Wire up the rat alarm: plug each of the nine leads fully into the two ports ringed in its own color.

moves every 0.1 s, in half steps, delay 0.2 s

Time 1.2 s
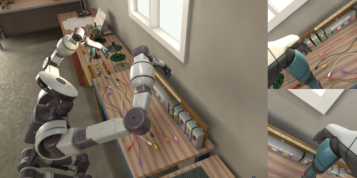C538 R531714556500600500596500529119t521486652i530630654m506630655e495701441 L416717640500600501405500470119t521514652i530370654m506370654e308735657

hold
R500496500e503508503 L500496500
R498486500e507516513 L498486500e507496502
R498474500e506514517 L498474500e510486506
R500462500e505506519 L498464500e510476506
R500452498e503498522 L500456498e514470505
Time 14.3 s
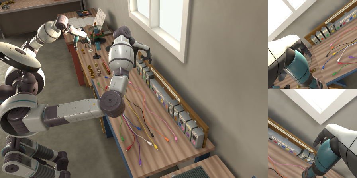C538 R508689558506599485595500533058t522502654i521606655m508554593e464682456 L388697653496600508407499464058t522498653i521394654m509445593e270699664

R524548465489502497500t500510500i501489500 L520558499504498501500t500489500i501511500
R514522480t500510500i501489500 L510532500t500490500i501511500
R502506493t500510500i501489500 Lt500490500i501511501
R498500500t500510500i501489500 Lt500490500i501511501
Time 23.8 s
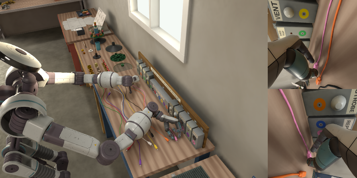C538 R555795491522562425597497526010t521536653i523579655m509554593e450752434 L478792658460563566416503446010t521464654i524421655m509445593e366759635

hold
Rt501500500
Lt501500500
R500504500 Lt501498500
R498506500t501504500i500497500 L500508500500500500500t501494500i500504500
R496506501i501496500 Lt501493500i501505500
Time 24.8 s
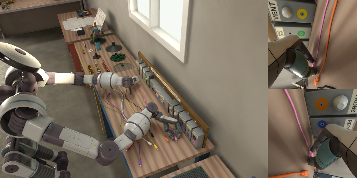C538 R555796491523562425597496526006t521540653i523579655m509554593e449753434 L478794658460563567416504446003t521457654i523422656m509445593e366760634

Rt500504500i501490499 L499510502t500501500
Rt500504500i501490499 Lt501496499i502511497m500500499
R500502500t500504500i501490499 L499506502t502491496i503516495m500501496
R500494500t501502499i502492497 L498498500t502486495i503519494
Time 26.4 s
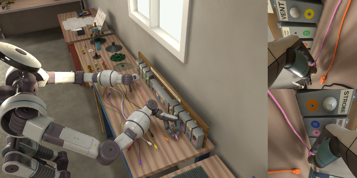C538 R554790492522562425597497526000t521544653i524573655m509554582e450751433 L478788658459563566416503445000t521455653i524427656m509445580e366757636

L500500500
hold
R500498500500498500500 L501494498500502500500
R500488498500490500500e501488479 L505472486500508500500
R501478494500482502500 L513452468500514500500
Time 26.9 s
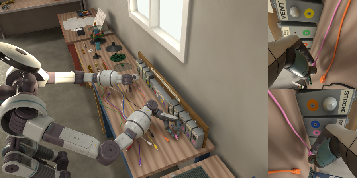C538 R554790492522562425597497526000t521544653i524573655m509555580e450751433 L477788658459563566416503445000t521455653i524427656m509445580e366757636

R501474489500476502500t502508498i501492498 L524454437500522500500
R499480488500474500500t502510497i501491497 L533472409500528500500
R501482487500472500500t502508498i501492498m500501499 L541488397500530500500e521504485
R503482487500472502500t502509497i501491497 L541498397500530500500i501507498e522504482
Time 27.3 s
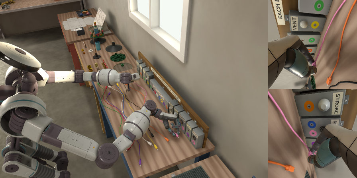C538 R555785491532562428592497539000t521544653i524573656m509555580e450749426 L481780649469563571410503457000t521455653i524427656m509445580e367755637

R502484485500472502500t503511497i502490497 L539502400500530500500t502490497i501509497e523508478
R500484482502472500500t503512496i502488496 L539500398500530500500t503489497i502510497m500499499e525508475
R499488478502472500500t503514496i502487496 L537500398500530500500t502490497i501509498e525508475
R500490475500474500500t503515495i502485495 L538500396498530500500t503492498i501507499e524506473
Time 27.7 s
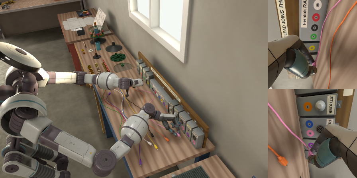C538 R556782488546562437581498558000t521545653i524573655m509556579e448746414 L491779626486563577402504479000t521455653i524427655m509445580e371757633

R500494475500474502500 L539502400498530500500t502491498i501508498e526506473
R500496475502472501500 L539500400500530500500t502490497i501510497e526504473
R500500473502472501500t502514496 L537504400500530500500t502491497i501509497e526504473
R502496473500472500500 L537498400500530500500t502492498i501507498e528500471
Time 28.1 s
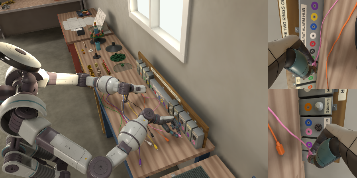C538 R556779484558562448568498573000t522545653i524572655m509556579e444742401 L500779604503563578400503501000t521455653i524426656m509444579e377758627

R502498473500472500500 L537500400498530500500t502491497i501509497e528502471
R502498473500472502500 L539500400498530499500t502492498i501507498e528500471
R500502473500472502500 L539504400498532500500t502490497i501509497
R502500473502472501500 L540500402500532500500t502489497i501510497
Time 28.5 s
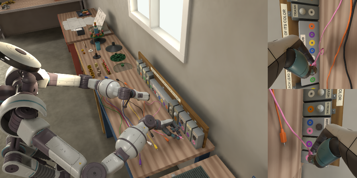C538 R556779479568562461551498586000t521545653i524572655m509556579e439737389 L509779582520563575403503524000t521455653i524427656m509444579e384758620

R502502473502472501500 L538500402500530500500t502488496i502512496
R504502472500472502500 L538500402498530499500t502486495i502513496e531492468
R504504472500472502500 L538500404498530499500t502485495i502514496e532488470
R504502474500472500500 L539502406500530500500t503484495i502515495e531488466
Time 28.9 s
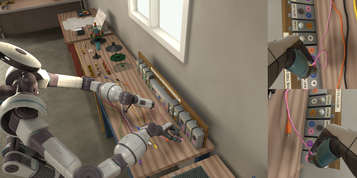C538 R557779474574563476532498595000t521545653i524572655m509556579e435731379 L518779559537562569411503545000t521455653i524427655m509444579e391758612

R506504476500472500500 L537502408500530500500e530488464
R507504478500474502500 L536498413498528500500t503485495e529488466
R510506481500478502500t503515495i502486495 L530502423498526500500e525490469
R511506485500482502500 L528500431498522499500e522488472
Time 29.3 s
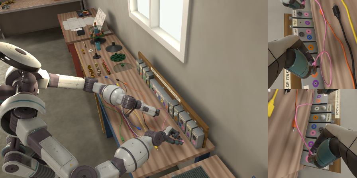C538 R558780469578563492512498599000t521545653i524572655m509556579e433721374 L527779538551562560423502564000t521454653i524427656m509444579e398755604

R511506487500482502500t503513496i502487496e500504502 L528498438498522499500
R512508491500478502500t503508498i501492498m500500499e498534507 L532500428498524500500
R515512492500476502500t503506498i501493498e498554515 L535504415500526500500
R519512495500474500500t502508498i501492498 L541500408500530500500
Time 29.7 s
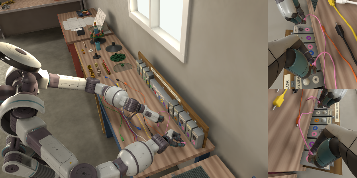C538 R560781466577563503497498600000t521545653i524573655m509556579e434717373 L534779522560563550435503576000t521454653i524427655m509444579e404753597

R520514499500472500500t502510497i502490497 L543502407498530500500
R519514503500472500500t502511497i502489497 L555510429498530500500
R520512505500472500500t502513496i502487496 L570522456500528500500
R524516506500480500500t502514495i502486495 L569526487500520500500e534450461
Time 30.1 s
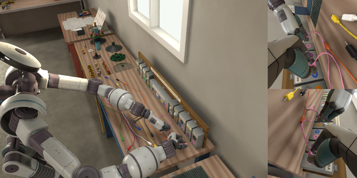C538 R564783466575564519477498597000t522545653i524573656m509556578e435728378 L543780501569563536453503588000t521454653i524427655m509444579e411747586

R527518510500490500500 L553522507498514500500e528448481
R518512508t501510497i501490497 L533512517e516462496
Rt501506498i501493498 Le506482501
R498498500498500499500t501507498m500500501 Lt503488496i502511496
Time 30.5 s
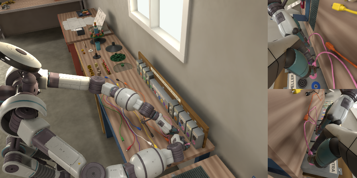C538 R569787468571564529465497594000t522545653i524573655m509556578e440734387 L557785498573563526465502594000t521454653i524427655m509444579e418737577

Lt503492498i501507498m500500499
R500500500500500500500 L500502502t503493498m500501500
Lt502492498
hold
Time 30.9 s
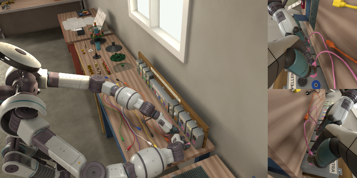C538 R569787468572564528465498594000t522545653i524573656m509556579e440734388 L557784499574563526465503594000t522454653i524426655m509444578e419735577

Lm500500501
R500500500500498500500 L498500500500502498500
R502502500500496500500 L501500504500506498500
R506502501502494500500 L504502509500510500500
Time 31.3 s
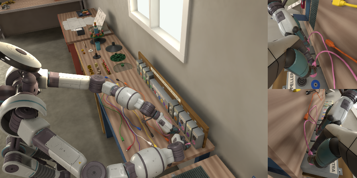C538 R569787469572564529464498593000t522545653i524573656m509556579e440734388 L557785499574563525465503594000t522455653i524426656m509445579e419735577

R506500501501492498500 L505500513502512500500
R506500501500492498500 L505500511501510498500
R507500502 L504498507500506498500
R507500502 L505498503
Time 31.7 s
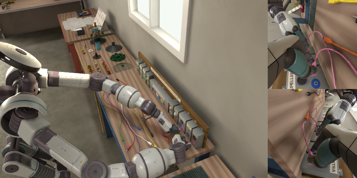C538 R570787469571563533460498591000t522545653i524573656m509556579e441735391 L558785501576562521472502596000t522454653i524426656m509445580e420732579

R507500502 L507500502
R507500502 L509500502
R509502504 L509500504
R509502504 L509500504
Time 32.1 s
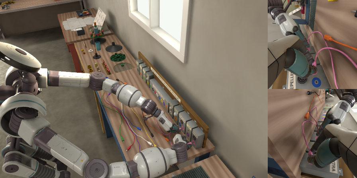C538 R571787470570563534459498591000t522545653i524573656m509556579e443735393 L559785501577561519474503597000t522454653i524426656m509445580e420731579

hold
L502500501
hold
hold
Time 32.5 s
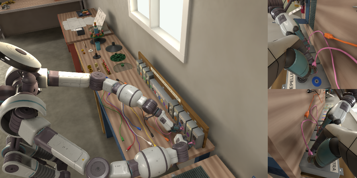C538 R573787470570563533459498591000t522545653i524573656m509556579e444735395 L561785502576562519474503597000t522454653i524426656m509445580e421730578

Lt501490497i501509498
Lt502489496i502511497m500500499
R502502501 Lt502487496i502512496
Li502513496
Rm500499501 Lt502492498i501508498
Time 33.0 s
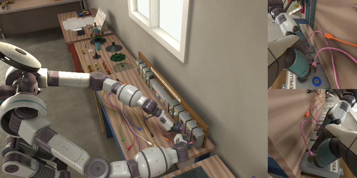C538 R573787470570563533459498591000t522545653i524573656m509556579e444735395 L561785502577562519474503597000t522454653i524426656m509445579e421730578

Rt500509498i501491498
Rm500500499
Rt500508498i501492498m500500499 Lt501492498m500500501
R504502501t501513495i502486495m500500501 L504502501t502488496i502513496
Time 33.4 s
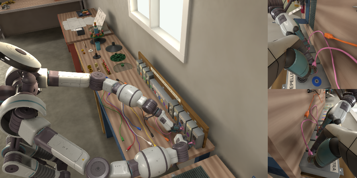C538 R573787470570563533459498591000t522545653i524573656m509555580e444735395 L561785502577562519474503597000t522454653i524426656m509445579e421730578

R507502504t502521492i504478492 L507504504t502484494i502517494
R512502505t503527489i505472489m500500501 L512506507t503480493i503520493
R516504506t504530488i506470487m500500499 L515506511t503477491i504523491m500500499
R519506510t504531486i505468485e514494523 L517506512t504474490i505526490
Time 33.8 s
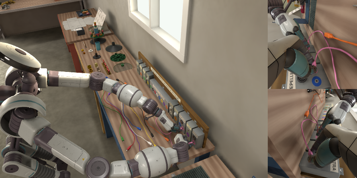C538 R573787470570563533459498591000t522546653i524573656m509555580e444735396 L561785502577562519474503597000t522454653i524426656m509445579e421730577

R517506510 L518508516t504471488i505529488
R519508510t504530487 L521510518t504468486i504532486
R521512511 L521514518i502533485
R521512511 L521514518i502534485
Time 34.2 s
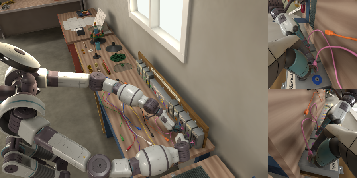C538 R575787471570563533459498591000t522547652i525573655m509555579e446735399 L563785503577562518474503597000t523452652i528426656m509445579e421729575

R521514511t503529488i505466485m500501499 L521516518t503471488i503535484
hold
L521514519
hold
